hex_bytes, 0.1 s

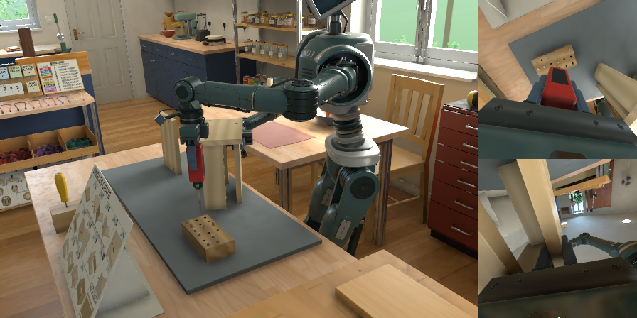R -32 548 1509, -2 0 -100, 100 0 -2, 18. L -148 459 1149, -1 100 0, 8 0 100, 42. Base. Camera 737, -2 37 93, 100 5 0

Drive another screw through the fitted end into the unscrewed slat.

800800800800800800FF983C7CC8677F97F5820B5B800800800
